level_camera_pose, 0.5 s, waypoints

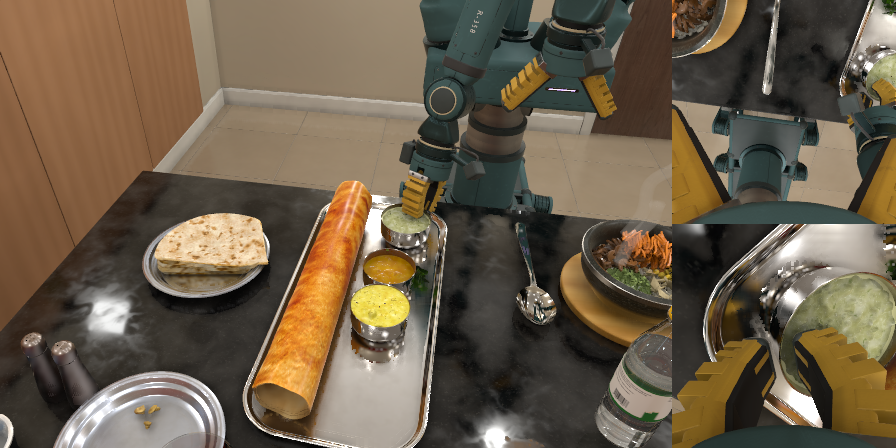R 152 554 768, -19 96 -22, -62 -29 -73, 15. L 307 328 685, 0 100 0, -98 0 18, 87. Camera 599, 0 61 79, 100 -1 0
R538639442481596478438471427015 L577582421500600500402500518087

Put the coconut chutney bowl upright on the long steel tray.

R538623444481596478438472427055
